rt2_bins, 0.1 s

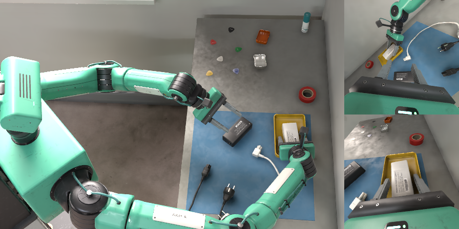R 773 -363 21, 49 62 -62, 79 -61 1, 68. L 612 -229 160, 39 -67 -63, -86 -2 -51, 56. Camera 11 -875 1627, 27 46 -85, 77 -63 -9

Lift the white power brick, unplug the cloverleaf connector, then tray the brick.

0 127 127 130 128 128 128 98 128 128 128 128 128 128 125
